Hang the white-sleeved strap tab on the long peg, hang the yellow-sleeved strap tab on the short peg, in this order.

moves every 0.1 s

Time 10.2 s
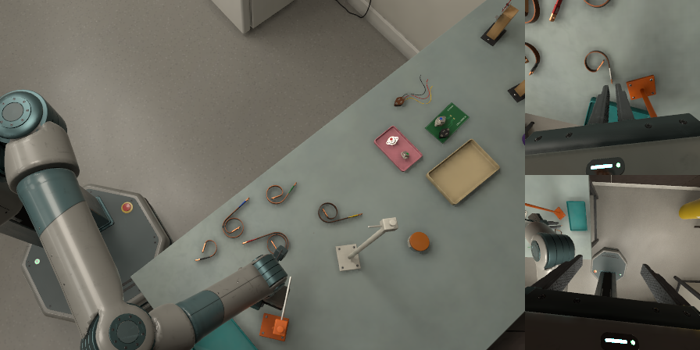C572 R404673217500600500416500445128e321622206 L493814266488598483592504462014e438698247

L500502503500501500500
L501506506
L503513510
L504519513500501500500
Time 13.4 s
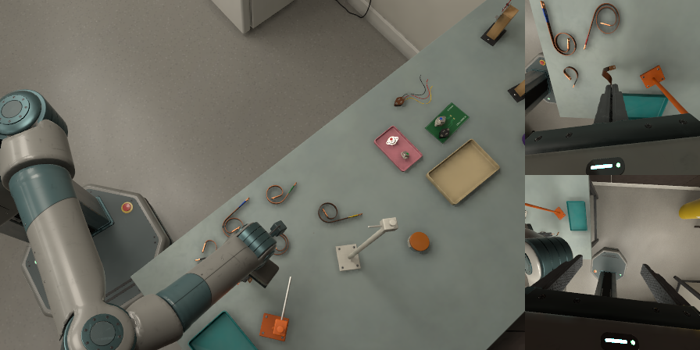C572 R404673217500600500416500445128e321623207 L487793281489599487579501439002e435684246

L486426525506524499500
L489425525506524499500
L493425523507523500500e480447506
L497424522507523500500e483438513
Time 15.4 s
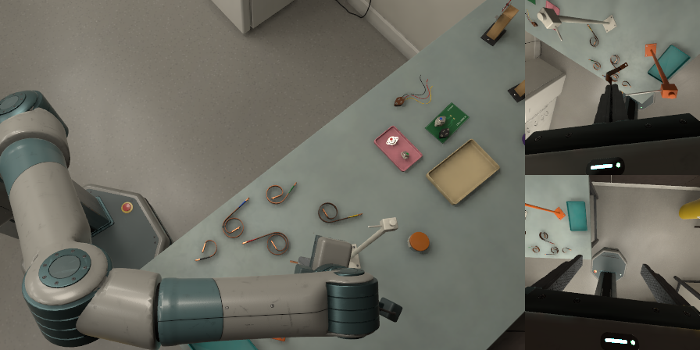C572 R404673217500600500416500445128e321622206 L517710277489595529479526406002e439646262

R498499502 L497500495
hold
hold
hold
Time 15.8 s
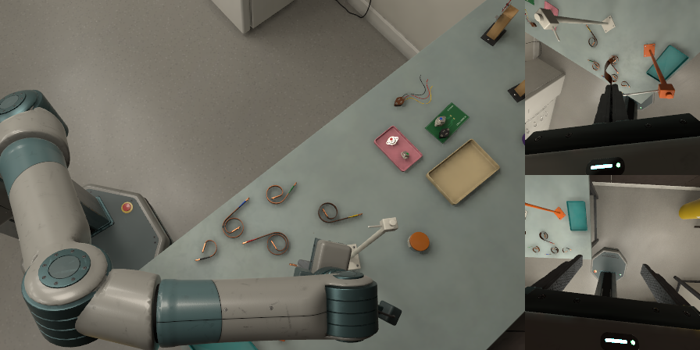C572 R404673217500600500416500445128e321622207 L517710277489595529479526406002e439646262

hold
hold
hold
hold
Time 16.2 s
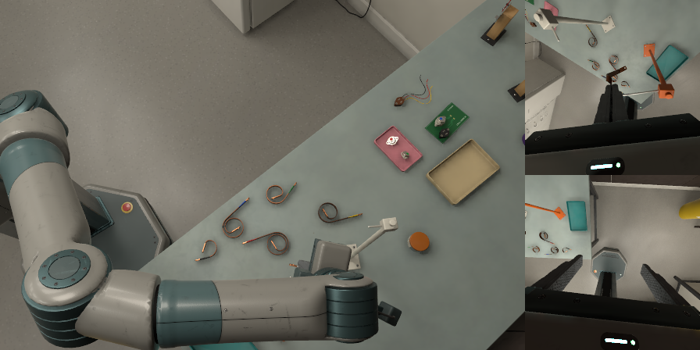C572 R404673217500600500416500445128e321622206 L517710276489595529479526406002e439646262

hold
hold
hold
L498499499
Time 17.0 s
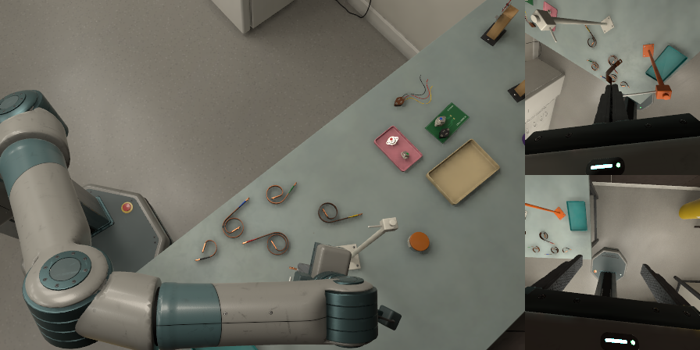C572 R404673217500600500416500445128e321622206 L517711275489595529479526406002e439647262

L497501494
L497501494
L497500494e502502500
L497501494
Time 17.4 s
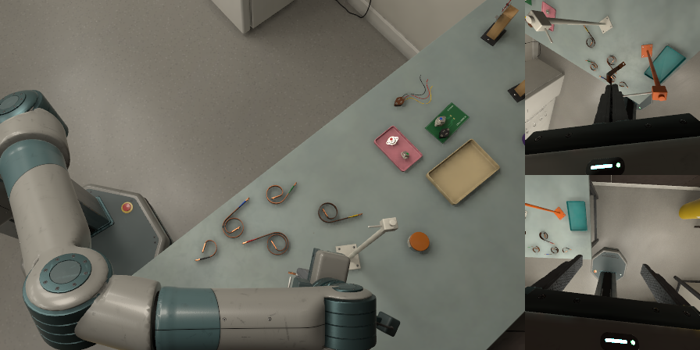C572 R404673217500600500416500445128e321622206 L516712273489595529479526406002e438647261

L497500493
L496501494
L496500493
L496501494
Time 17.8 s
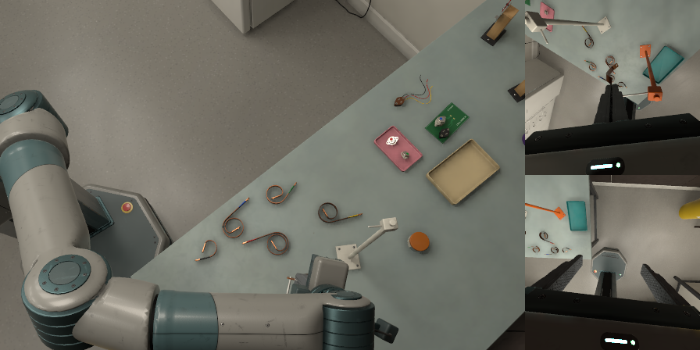C572 R404673217500600500416500445128e321622206 L516712271489595529479526406002e438647261

L497500494
L497501494
L497500494
L497501494
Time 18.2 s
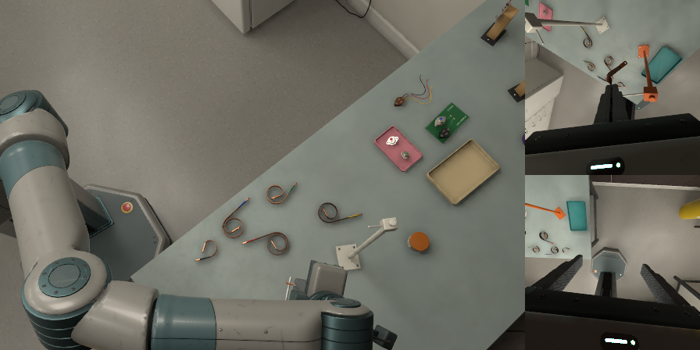C572 R404673217500600500416500445128e321622206 L515713268489595529479526406002e438648260

L497500494
L497501494
L497500494
L497501494
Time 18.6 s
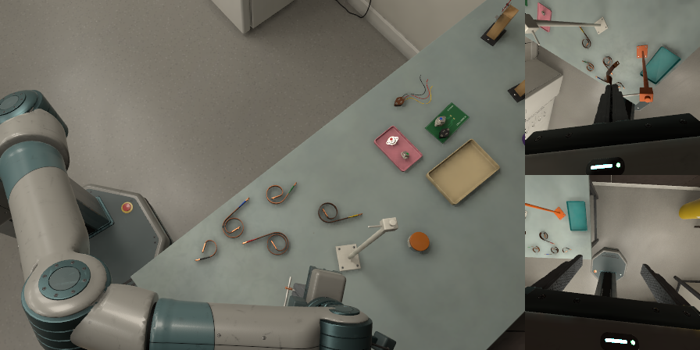C572 R404673217500600500416500445128e321622206 L515713266489595529479526406002e437649259

L497501494
L497501494
L496501493
L496500493
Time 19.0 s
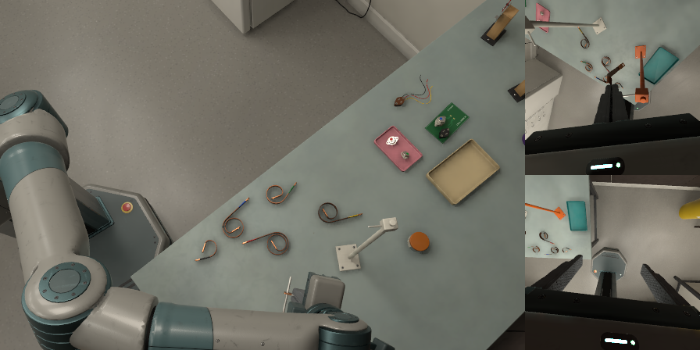C572 R404673217500600500416500445128e321622206 L514714264489595529479526406002e437650259

L496500494
L497500494
L497501495
L497500496
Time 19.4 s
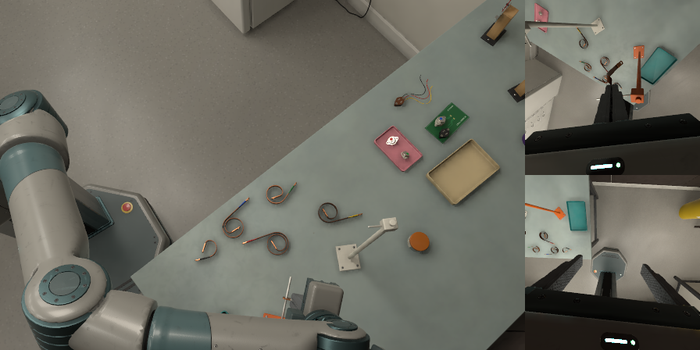C572 R404673217500600500416500445128e321622206 L514715262489595529479526406002e437650258

L498500498
hold
hold
hold
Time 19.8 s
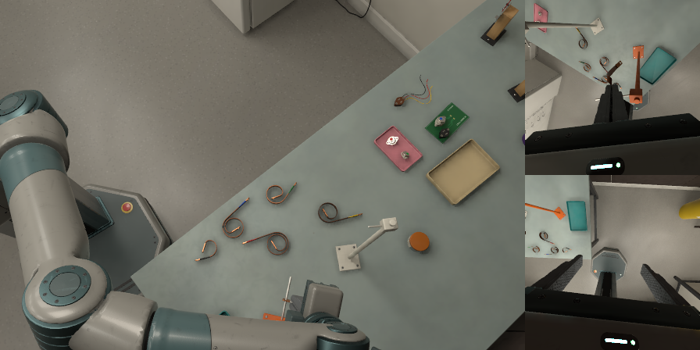C572 R404673217500600500416500445128e321622206 L514715261489595529479526406002e437651258

hold
hold
hold
hold
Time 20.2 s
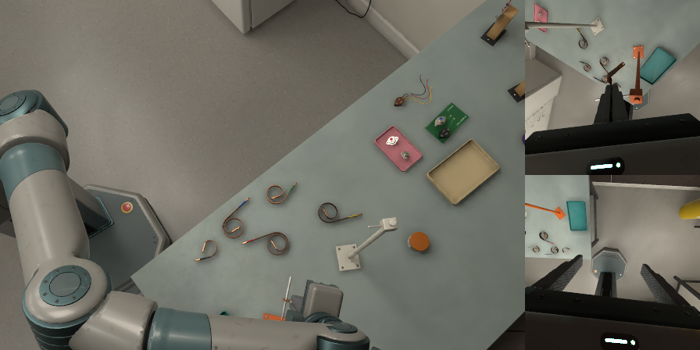C572 R404673217500600500416500445128e321622206 L514715261489595529479526406002e437651258

hold
hold
hold
hold
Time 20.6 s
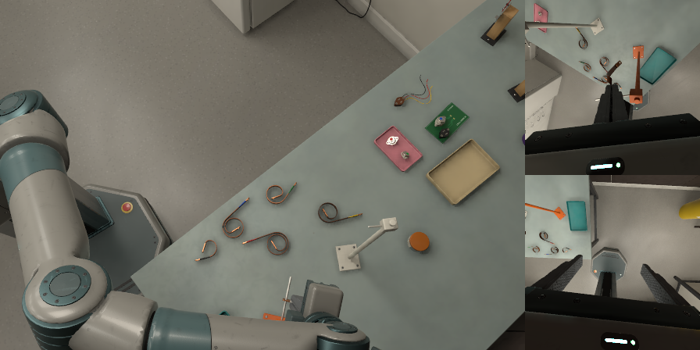C572 R404673217500600500416500445128e321622206 L514715261489595529479526406002e437651258

hold
hold
hold
hold
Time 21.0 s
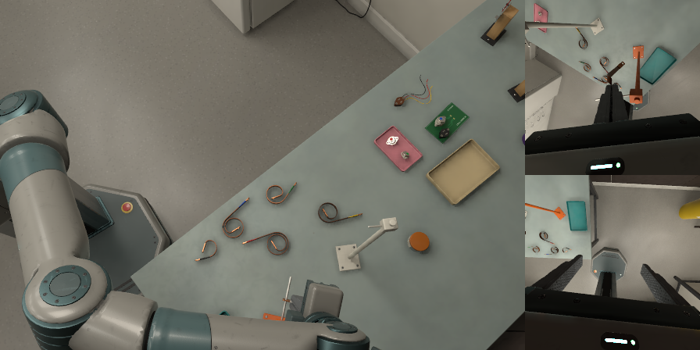C572 R404673217500600500416500445128e321622206 L514715261489595529479526406002e437651258

hold
hold
hold
hold
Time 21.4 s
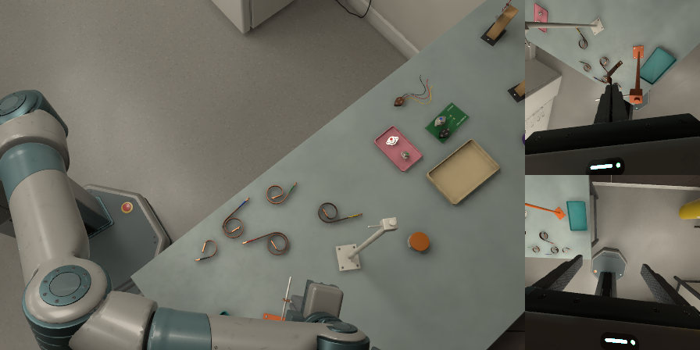C572 R404673217500600500416500445128e321622206 L514715261489595529479526406002e437651258

hold
hold
hold
hold
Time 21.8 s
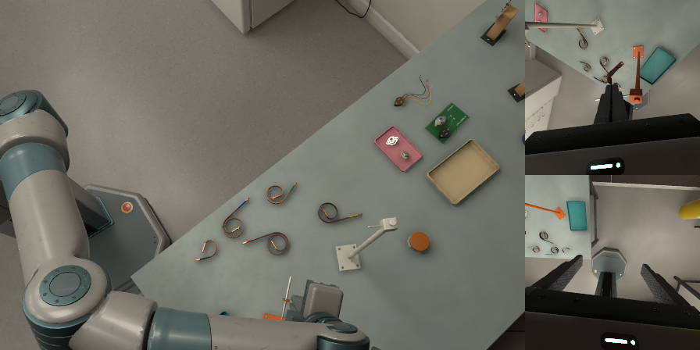C572 R404673217500600500416500445128e321622206 L514715261489595529479526406002e437651258

hold
hold
L498498501500501500512
hold
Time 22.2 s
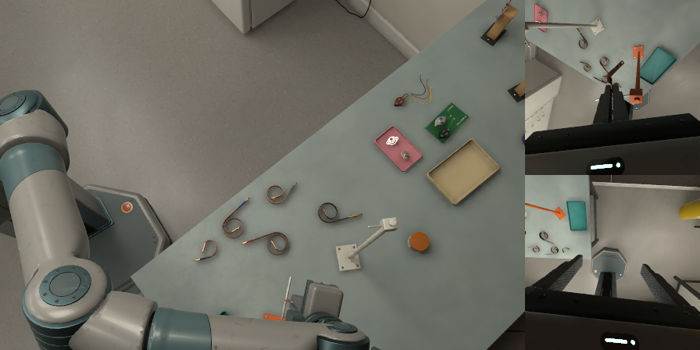C572 R404673217500600500416500445128e321622206 L514715261489595529478526406014e437651258

hold
hold
hold
L499494499
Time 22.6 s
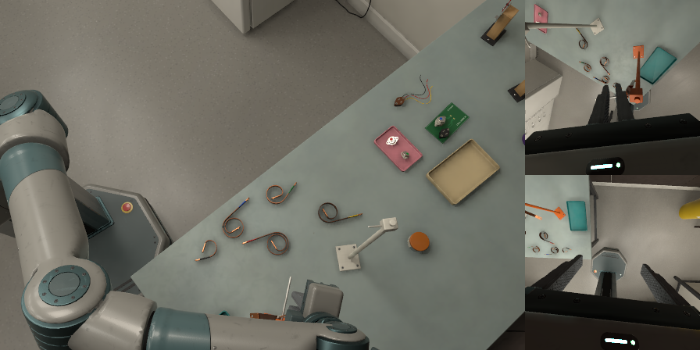C572 R404673217500600500416500445128e321622206 L514715262489595529478526406014e437651258

L500486497
L502472496500499499500
L505459497499498499500
L505471510498497499500
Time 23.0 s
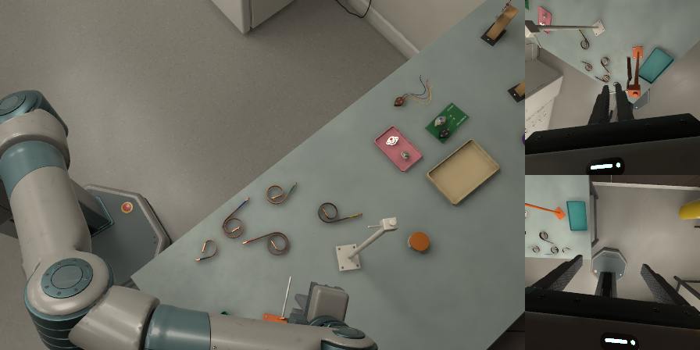C572 R404673217500600500416500445128e321622206 L515706260489595529479526406014e438649260

L505498528497496498500
L503526543496495498500e498495502
L504541550495494497500
L505544553495494497500
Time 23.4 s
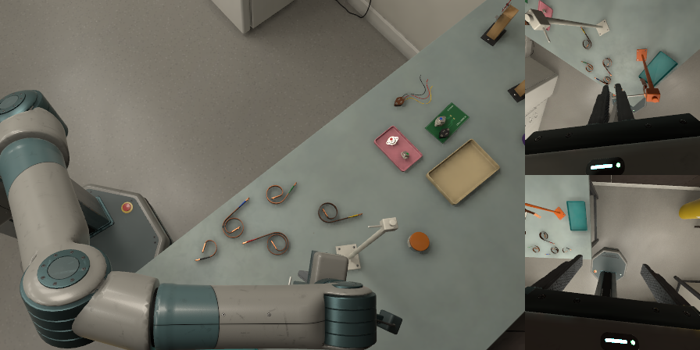C572 R404673217500600500416500445128e321622206 L517713272490597523485522404014e438646262

L509543554495494497500
L513541556496494497500
L517539557496494497500
L520537557496494497500
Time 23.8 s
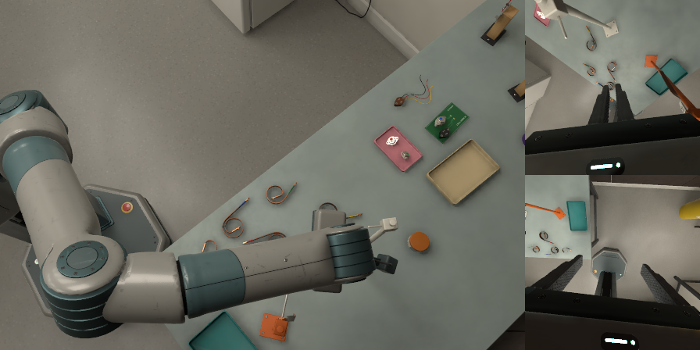C572 R404673217500600500416500445128e321622206 L522727290491598517492517402014e443647265

L523535558496494497500
L525532557496493497500
L527531558495493497500e542509535
L528530557495494497500e543511538
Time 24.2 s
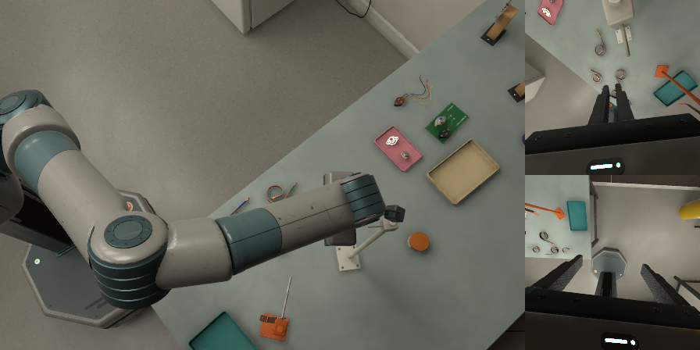C572 R404673217500600500416500445128e321622206 L531738308492599512500512401014e455649273

L529531556495494498500e544514542
L530534552495494498500e543520542
L531539547495494498500e543526542
L530546540495494498500e541532540
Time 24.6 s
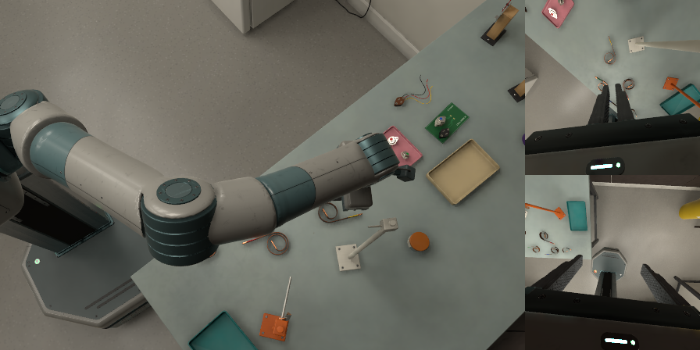C572 R404673217500600500416500445128e321623206 L540747322493600506506507400014e469654287

L530552534496494497500e538537537
L529557526495493497500
L527561520495493497500
L525563513495493498500
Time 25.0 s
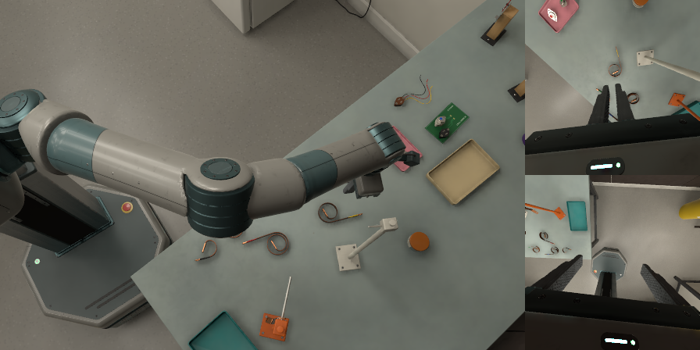C572 R404673217500600500416500445128e321623206 L551768332494600500514501401014e481666298

L523565507495494498500
L522567501495494498500
L521568496495494498500
L519567492494493498500
